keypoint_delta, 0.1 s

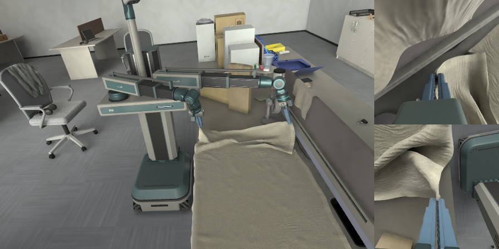R 4 731 1155, 13 94 31, -95 3 30, 3. L 513 730 1099, 27 93 -24, -54 -6 -84, 4. Camera 848, -6 53 85, 99 10 0

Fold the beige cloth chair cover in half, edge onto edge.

R501474502494501498502501495 L502474498499501507494500500
